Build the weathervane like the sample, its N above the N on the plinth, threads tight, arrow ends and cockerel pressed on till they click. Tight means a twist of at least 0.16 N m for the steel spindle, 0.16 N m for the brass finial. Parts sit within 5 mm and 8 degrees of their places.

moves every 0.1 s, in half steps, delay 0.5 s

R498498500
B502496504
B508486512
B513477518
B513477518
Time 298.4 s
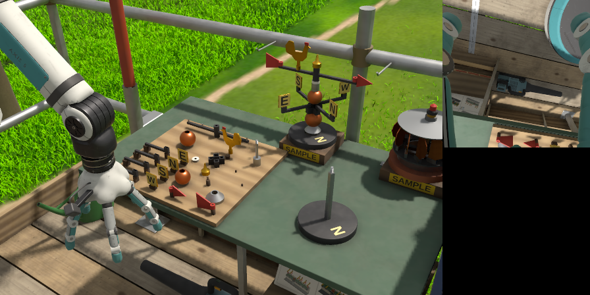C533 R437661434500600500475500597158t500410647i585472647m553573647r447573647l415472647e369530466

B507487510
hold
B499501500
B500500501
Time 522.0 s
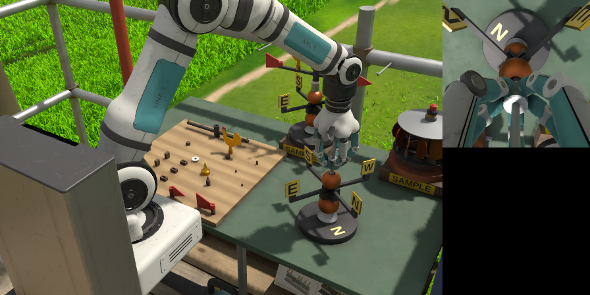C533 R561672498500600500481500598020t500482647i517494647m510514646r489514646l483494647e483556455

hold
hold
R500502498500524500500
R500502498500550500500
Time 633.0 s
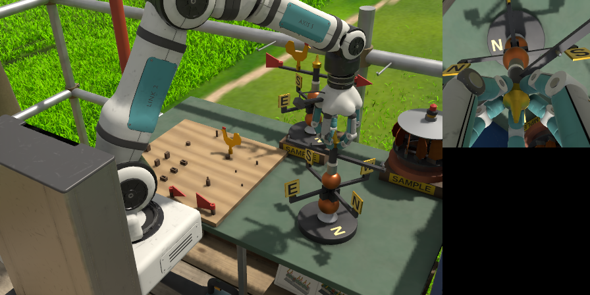C533 R561657498500600500579500561023t500480647i519494647m512515647r489515647l482494646e478553452

R497498496500606500500
R497498496500606500500
R497498496500606500500
R497498496500606500500
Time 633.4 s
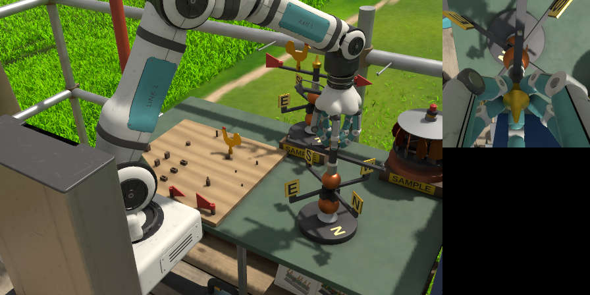C533 R561657498500600500599500486023t500480647i519494647m512515647r489515647l482494646e478553452

R498498498500606500500
R498498498500606500500
R497498496500604500500
R497498496502604500500
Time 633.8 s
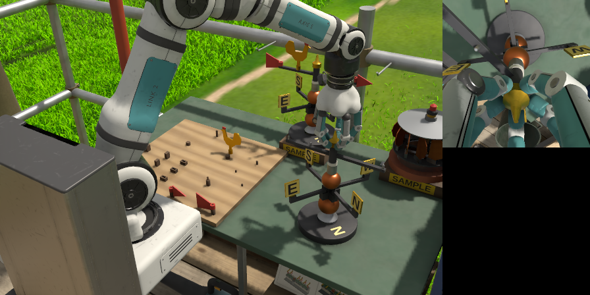C533 R561657497500600500567500426023t500480647i519494647m512515647r489515647l482494646e478553452

R498498498500604500500
R500498498500588500500
R500498498500566500500
R498498498500536500500
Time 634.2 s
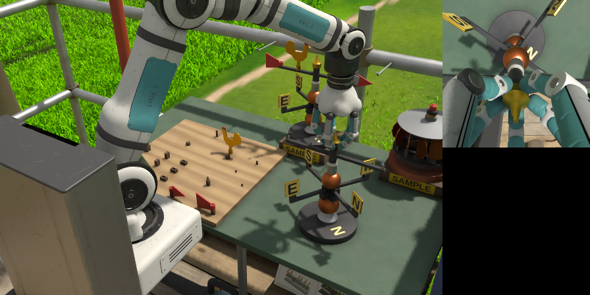C533 R561657497500600500485500401023t500480647i518494647m512515647r489515647l481494646e478553452

R498498498500512500500
hold
hold
R500498498500496500500t500504498i495502497m496496497r504495497l505501497
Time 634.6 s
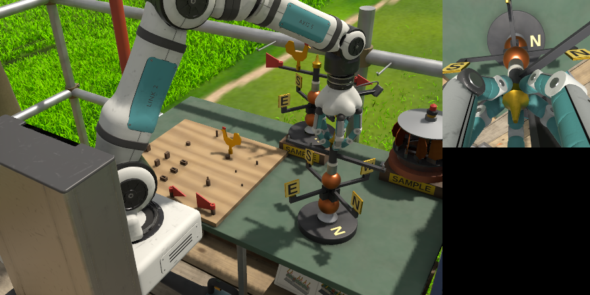C533 R561657497500600500428500431023t500480647i518494647m511515647r488515647l481494646e478553452

R500498498500494500500t500501500i499500500m500499500r500499500l501500500
R498498498500492500500t500499500i501500500m501500500r500501500l499500500
R498498498500488500500m501501500
R498500498500478500500t500499499i501499499r500501499l499500499
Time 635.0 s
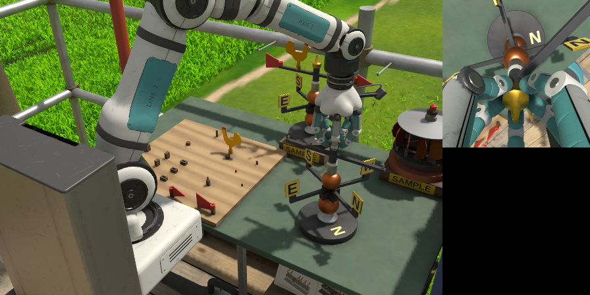C533 R561657497500600500424500435023t500480647i518494647m511515647r488515647l481494646e478553452

R500500498500464500500t500499500m501501500
R500500498500436500500t500495500i504498500m502503500r498504500l496499500
R499500496500408500500i506498500m503504500r497505500l495499500
R497498496500396500500i504499500l496499500
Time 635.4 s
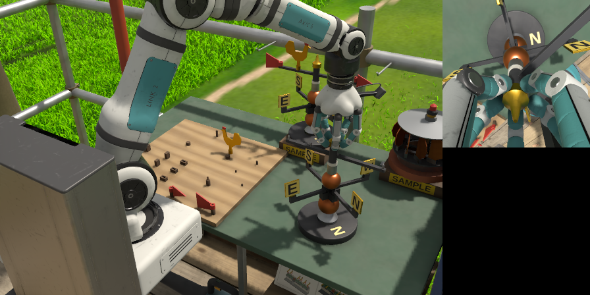C533 R561657497500600500429500430026t500478647i520494647m512516647r487516648l480493647e478553452

R498498498500394500500t500499500r499502500
R498500498502394500500
R500500498502394500500
R500498498500396500500t500501500
